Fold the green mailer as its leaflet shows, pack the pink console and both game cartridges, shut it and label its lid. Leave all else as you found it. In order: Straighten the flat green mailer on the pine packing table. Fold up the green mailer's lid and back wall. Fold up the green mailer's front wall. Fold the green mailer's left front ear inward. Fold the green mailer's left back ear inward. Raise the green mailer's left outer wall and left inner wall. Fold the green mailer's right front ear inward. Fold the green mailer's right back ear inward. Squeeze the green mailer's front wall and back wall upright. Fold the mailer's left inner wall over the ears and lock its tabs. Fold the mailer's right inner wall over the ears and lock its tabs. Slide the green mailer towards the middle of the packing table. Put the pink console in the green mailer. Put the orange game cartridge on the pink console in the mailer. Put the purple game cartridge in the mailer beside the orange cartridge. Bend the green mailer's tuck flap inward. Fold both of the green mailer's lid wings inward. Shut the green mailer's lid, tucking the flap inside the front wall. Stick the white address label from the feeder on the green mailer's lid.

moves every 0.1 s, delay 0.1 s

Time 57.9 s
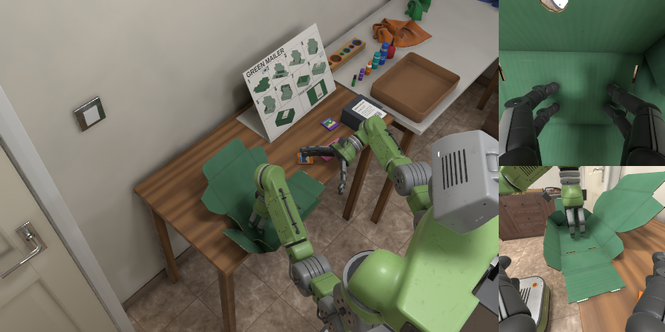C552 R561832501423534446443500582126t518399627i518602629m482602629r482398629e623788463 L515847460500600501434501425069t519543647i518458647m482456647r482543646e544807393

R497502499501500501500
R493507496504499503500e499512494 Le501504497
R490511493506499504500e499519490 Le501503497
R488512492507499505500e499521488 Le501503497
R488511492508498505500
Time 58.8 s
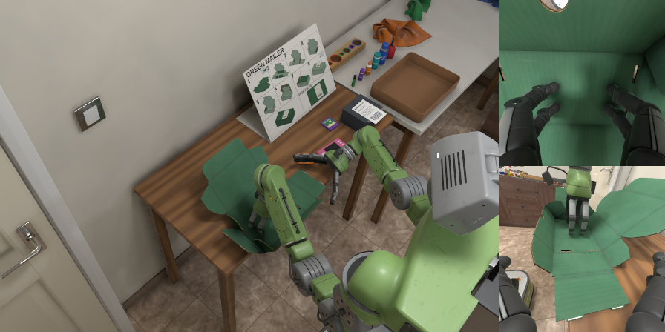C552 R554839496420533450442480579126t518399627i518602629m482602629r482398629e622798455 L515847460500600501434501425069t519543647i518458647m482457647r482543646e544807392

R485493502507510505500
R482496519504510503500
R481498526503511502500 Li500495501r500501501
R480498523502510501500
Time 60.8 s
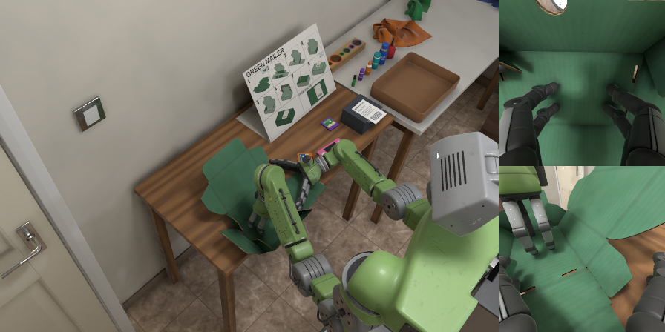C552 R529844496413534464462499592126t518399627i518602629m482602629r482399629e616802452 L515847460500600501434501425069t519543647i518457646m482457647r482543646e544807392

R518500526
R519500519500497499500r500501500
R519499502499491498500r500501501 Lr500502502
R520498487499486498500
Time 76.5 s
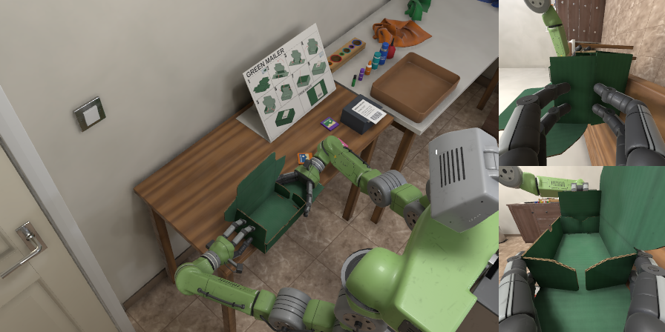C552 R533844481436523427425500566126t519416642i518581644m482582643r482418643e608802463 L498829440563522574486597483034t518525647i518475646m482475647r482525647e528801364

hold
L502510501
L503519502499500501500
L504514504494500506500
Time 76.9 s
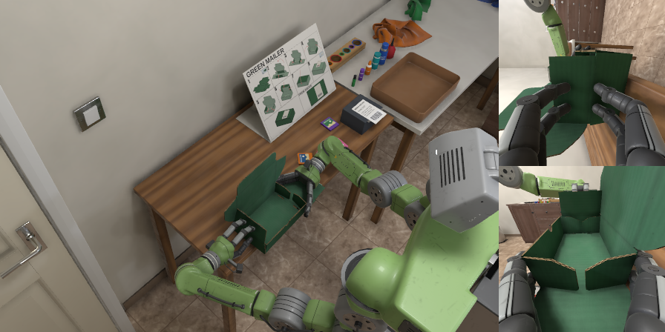C552 R533843481436523427425500566126t519416642i518581644m482582643r482418643e608802463 L498831440563522574486597483034t518525647i518475646m482475647r482525647e528801364

L506504505488500511500
L507499505485500513500m500501500
L506499505484500513500
L506500505484500514500m500502500
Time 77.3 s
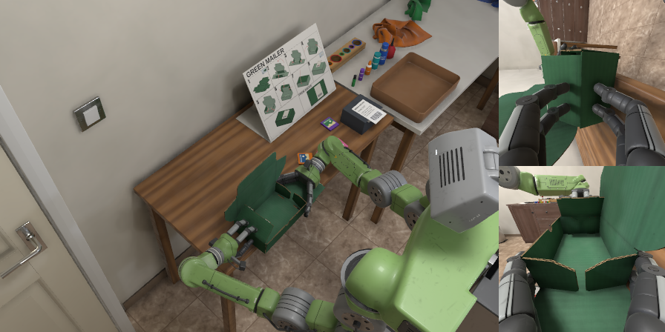C552 R534843481436522427425500566126t519416642i518581643m482582643r482418643e608802463 L499835442560540570474592470035t518525647i518474646m482474647r482525647e531801365

L505501505484500514500i500501501
L505503504484500514500
L505505504485500513500
L505508503485500512500
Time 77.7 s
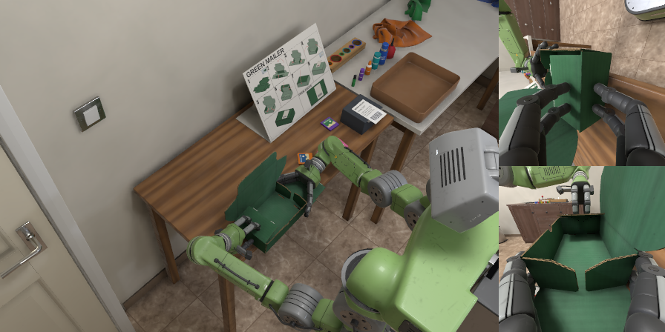C552 R534843481436522427425500566126t519415642i518581643m482582643r482418643e608802463 L501836443549565558457576451034t518525647i518475647m482475646r482525647e535799366

L504510503486500511500
L503510502489500509500
L502509501493500507500i500502500
L501506499
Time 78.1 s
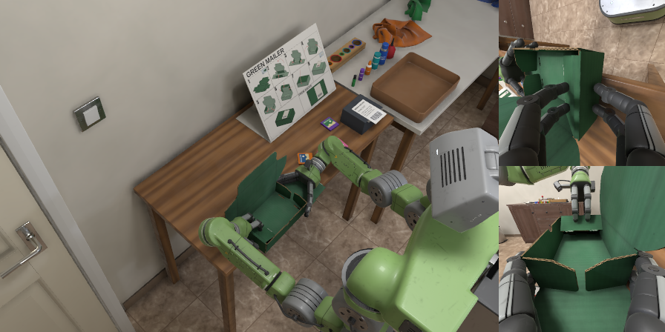C552 R534844481436522427425500566126t519415642i518581643m482582643r482418643e608802463 L502839445538581544447559439035t518525647i518474647m482474647r482525647e538799369

Li500503499
L501502498499500500500m500503500
hold
Li500503499
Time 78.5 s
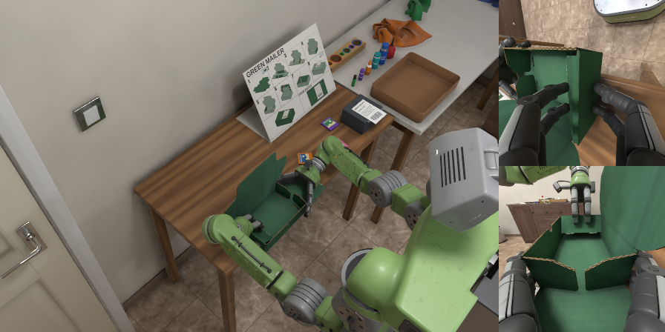C552 R534843481436522427425500566126t519416642i518581644m482582643r482418643e608802463 L502841445536583542445555437035t518525647i518474647m482474647r482525647e539799370

Li500503499m500503500
Rm500499500r500501500 L501501499499500501500t500496500i500502500m500502500r500497500
L502502499495500504500t500494500i500501500m500501500r500495500
L502504499491501507500t500499500r500495500
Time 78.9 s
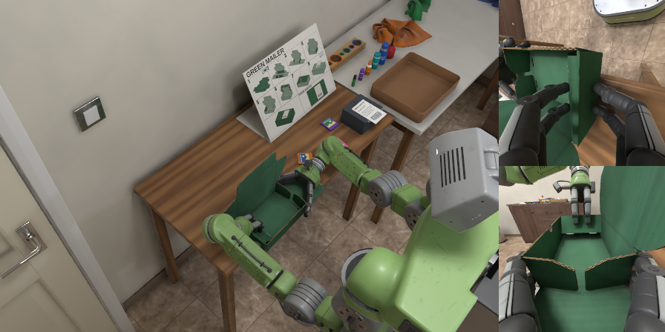C552 R533843481436522427425500566126t519416642i518581644m482581644r482419644e608802463 L502841445535584542445555437034t518525647i518475646m482474647r482525647e539799370

L502505500489501509500r500498500
L502505500489500510500t500490496i500515496m500516495r500488496
L501505499489500510500t500480492i500527490m500528489r500475489
L501504499489500510500t500474489i500535484m500536483r500467483
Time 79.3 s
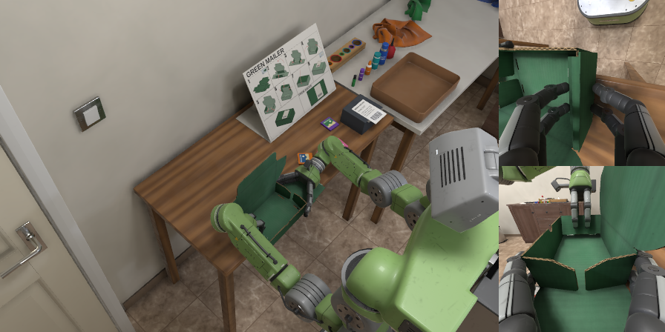C552 R534844481436522427425500566126t519416642i518581644m482580643r482420643e608802463 L502843444525592529439538431029t518521646i518476646m482476647r482521646e540798372

L501502500490500510500t500481491i500525488m500525488
L501502500490500509500t500482492i500519491m500520491r500474486
L501502500490500509500r500474487
L501504499490500509500
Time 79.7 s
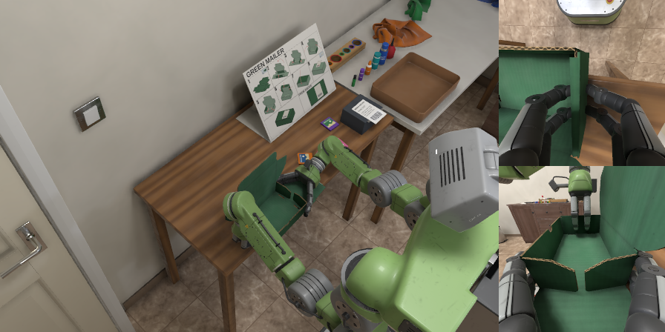C552 R534843481436522427425500566126t519415642i518581644m482580643r482420643e608802463 L502845444512598514435518426004t518511643i518491641m482491641r482511643e542797376

L501506499490500509500
R500500500 L500507499491500508500
R504500503 L500507499493500506500
R509499507 L500507498495500503500t500483491i500517493m500518492r500474485
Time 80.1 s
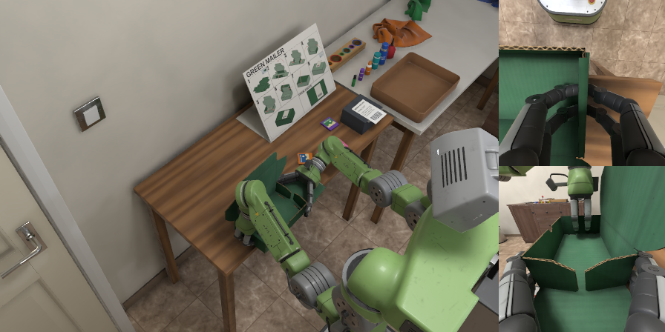C552 R534843481436522427425500566126t519415642i518581644m482580643r482420643e608802463 L502845444499600500434499425003t518510644i518491641m482491641r482511644e543796380

R513499512 L500503498499500500500
R515500516 L499499497502500498500
R516500517 L499495497503500497500
R516499516 L500493498503499497500
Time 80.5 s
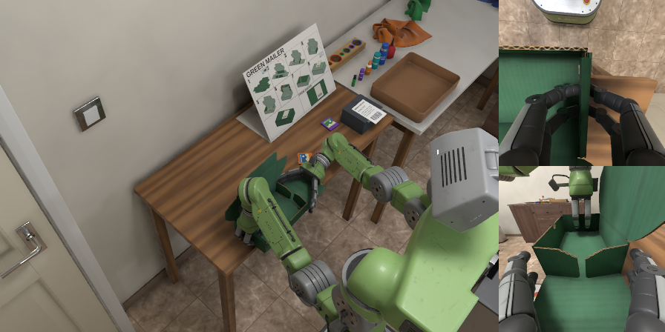C552 R539844486436522427425500566126t519417642i518579644m482580643r482420643e610801467 L501845444497600497434496425003t518510644i518491641m482491641r482511644e543796381

R511498510 L501494499
L501497498
hold
hold
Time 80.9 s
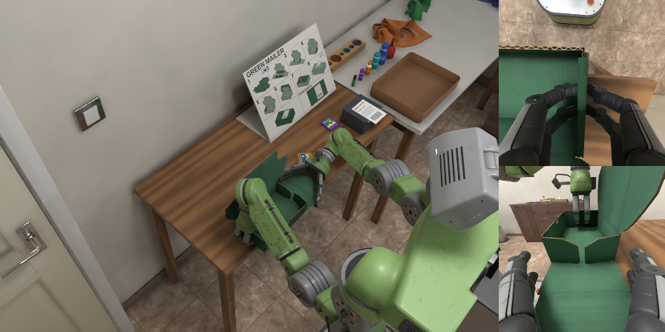C552 R543844491436522427425500566126t519417643i518579644m482580643r482420643e610798471 L501843444500600500434500425003t518510644i518491641m482491642r482510644e543795380

Lt500482490i500517493m500518493r500473484
hold
L500499499
hold
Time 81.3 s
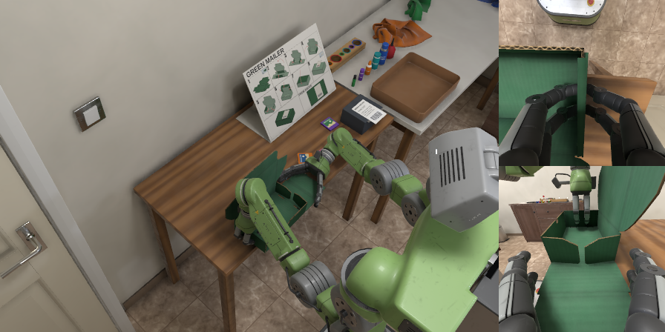C552 R543844491436522427425500566126t519417643i518579644m482580643r482420643e610798471 L501843444500600500434500425003t518510644i518490642m482491642r482510644e543795380

hold
hold
R506496503504500501500t500510504i500490502m500492503r500508503 Lt500491496i500509497m500510497r500486493
R512493506509501502500t500516504i500485502m500486503r500514503 Lt500501500i500501500m500501500r500499500
R516491508511501503500m500487503r500513503 Li500499500m500499500r500501500
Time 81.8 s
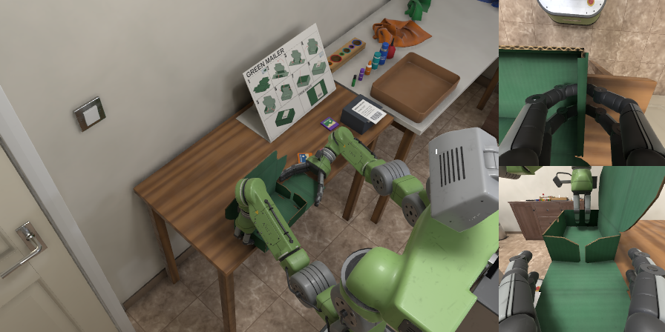C552 R545843492435525428425497566126t519422645i518574646m482577645r482423645e611798471 L501843444500600500434500425004t518511644i518490642m482490643r482511644e543795380

R516491507510500503500i500490500m500490501r500510501 L500498498t500501500i500498500m500498500r500501500
R515492508509500503500t500501500i500489500m500490500r500510500 L500494499t500501499i500498500m500498500r500501499
R514492508510501503500t500501500i500488500m500488500r500512500 L500489499t500502499i500498500m500498500r500502499
R515492508510501502500t500505500i500488500m500489500r500511500 L500482499t500511500i500489502m500489501r500511500
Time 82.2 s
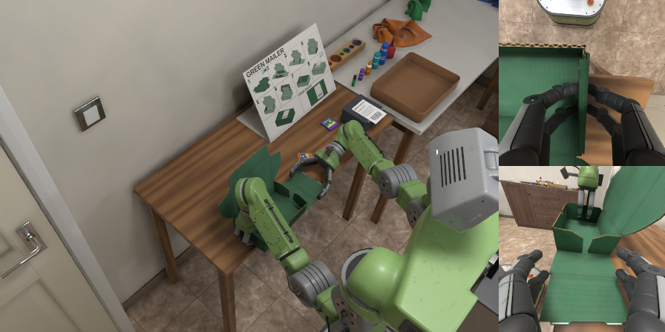C552 R551840496433532433426484566110t519433647i518558647m482561647r482439647e616799468 L501841444500600500434500425010t518514644i518487643m482487643r482514645e543794380

R515492508510500502500t500510500i500488500m500488500r500512500 L499477496t500520501i500478503m500479502r500520501
R515492508510500503500t500511500i500488500m500488500r500512500 L496476494t500527502i500469503m500471502r500528501
R514492507509500503500t500511500i500488500m500488500r500512500 L494479492t500519501i500477502m500474501r500525500
R509495504506500501500t500510500i500488500m500488500r500512500 L489485487t500506501i500492501m500490501r500510500
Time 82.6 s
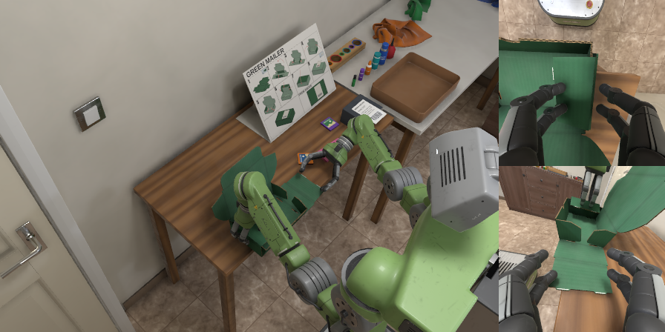C552 R557837500431539439428471563085t519443647i518544646m482547647r482453647e619798465 L500832442500600500434500425058t518537646i518463646m482464646r482536646e542790380

R503498501502500500500t500510500i500488500m500488500r500512500 L486492483i500502500m500501500r500499500
Rt500510500i500488500m500488500r500512500 L489498486t500497501i500505500m500506501r500494501
Rt500510500i500488500m500488500r500512500 L494501493t500498500
R500499498t500510500i500495500m500488500r500512500 L498501497m500502500
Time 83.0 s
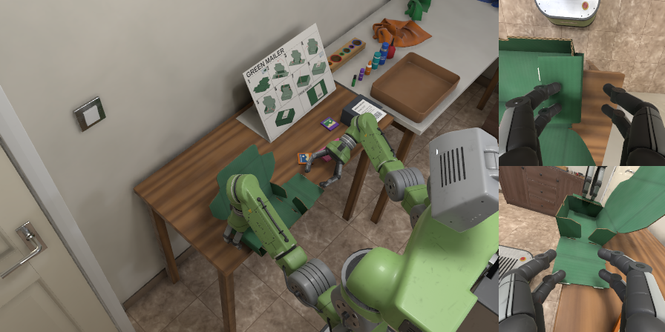C552 R559836501431541440428469562058t519456647i518530647m482533647r482467647e620798464 L496829437500600500434500425062t518539647i518461646m482460647r482540646e541787378

Rt500512500i500495500m500495500r500505500
Rt500512500i500497500m500495500r500505500 Lm500502500
Rt500512500i500497500m500497500r500503500
Rt500503499i500494499m500493499r500507499
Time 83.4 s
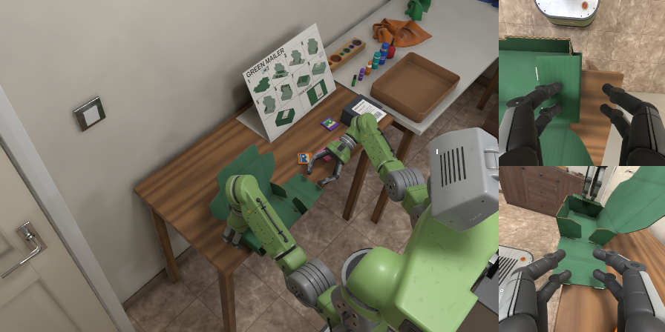C552 R559836501431541440428469562038t519470647i518524647m482525647r482475647e620798464 L495829437500600500434500425060t518538646i518462646m482461646r482538647e541788378

Rt500509497i500483495m500483495r500517495
Rt500495500i500508500m500508500r500492500
R500499499t500489501i500518501m500518501r500482501
Rt500482501i500526502m500526502r500474502
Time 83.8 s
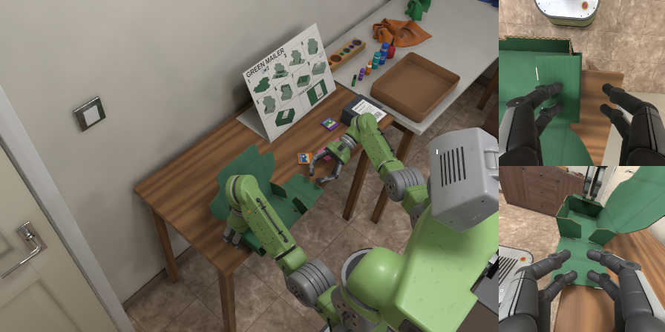C552 R559836501431541440428469562029t519474646i518519645m482519645r482481645e620798464 L495829437500600500434500425060t518538646i518462646m482462647r482538647e541788378

Rt500482500i500523500m500523500r500477500
Rt500482500i500521500m500521500r500479500
Rt500483500i500520500m500520500r500480500
Rt500482500i500518500m500519500r500481500 Lm500502500
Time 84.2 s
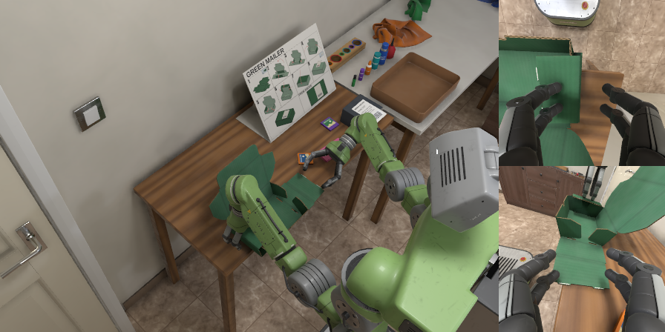C552 R559836501431541440428469562082t519451647i518548647m482548647r482452647e620798464 L495829437500600500434500425060t518538646i518462646m482462647r482538647e541788378

Rt500482500i500517500m500515500r500485500
Rt500483499i500515500m500518499r500482499
Rt500486497i500517496m500518496r500482496 Li500501501
Rt500483493i500519492m500519492r500481492
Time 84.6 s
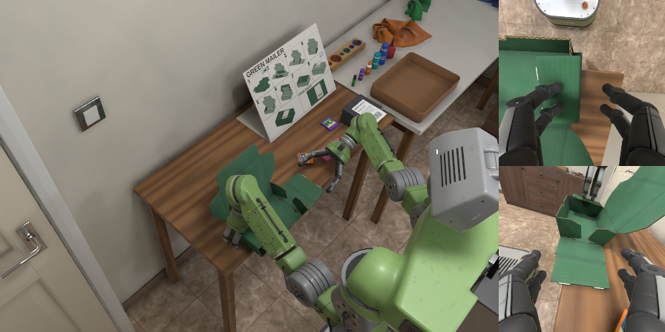C552 R559836501431541440428469562126t519428646i518570647m482571647r482429647e620798464 L495830437500600500434500425060t518538646i518462646m482462647r482538647e541788378

Rt500485491i500520488m500519488r500481488
R493503494498501497500t500481486i500522487m500520487r500480487 Lm500499500
R481510485495501490500t500484487i500519488m500518488r500482488
R472516479493501485500t500489491
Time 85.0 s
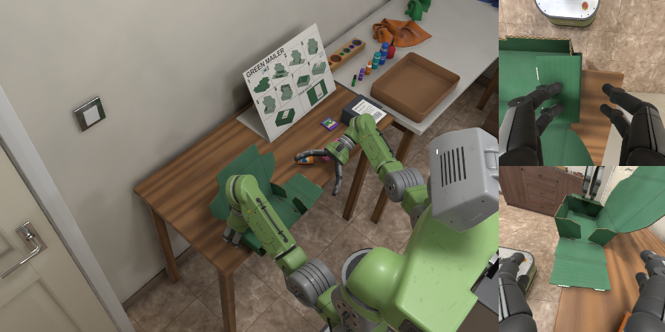C552 R557838499432542440427473563126t519407634i518594634m482594634r482406634e620799464 L495829437500600500434500425059t518538646i518462647m482463647r482538647e541788378

R469517477492502484500t500494495
R470515477495502485500
R474511478500502486500 Li500501500
R477507478505501486500
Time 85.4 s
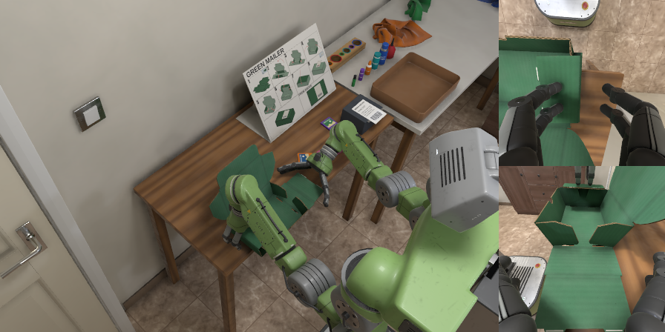C552 R544845490442551437425496566126t519399627i518602629m482601630r482399630e614800461 L495829437500600500434500425059t518538646i518462647m482462647r482538647e541787378

R481504479510501487500 Li500500499
R484501481510500491500
R487499484505500496500
R490498488499500502500
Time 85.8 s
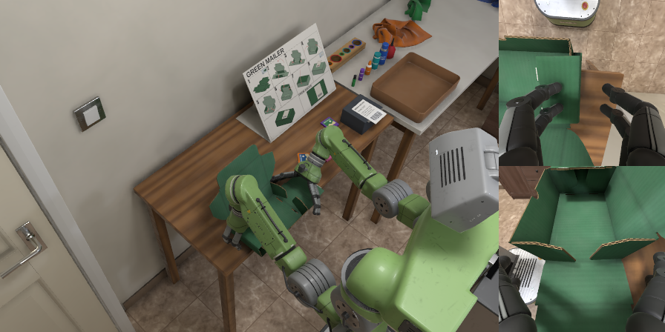C552 R536847482451567444425500566126t519399627i518602629m482601630r482399630e610802453 L495830437500600500434500425059t518538646i518462646m482462646r482538647e541788378

R493498492492500507500
R496499495488500510500
R497498496487500512500e500506509
R498498496487500512500
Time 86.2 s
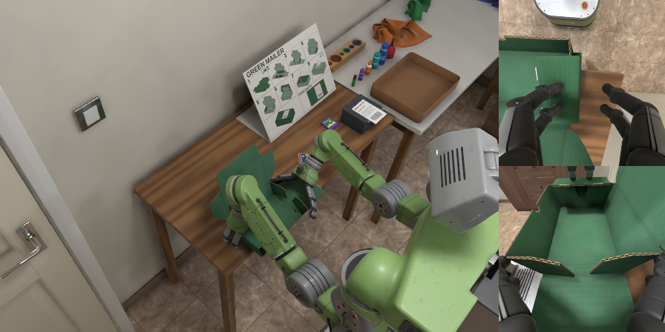C552 R533846479445554437425501566126t519399627i518602629m482601630r482399630e610802453 L495830437500600500434500425059t518538646i518462646m482462646r482538647e541788378

R498498496488500512500
R498496496488500512500
R497496495487501512500
R497495496490501509500
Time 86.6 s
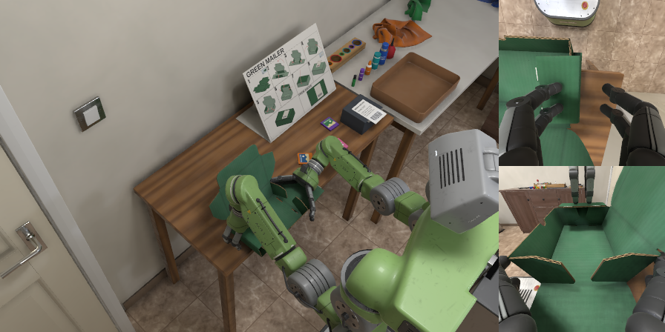C552 R532844477437531429425500566126t519399627i518602629m482601630r482399630e610804457 L495830437500600500434500425059t518538646i518462646m482462646r482538647e541788378

R498497497495500504500
Lm500500501
hold
hold
Rt500509509i500500501m500493506r500507506
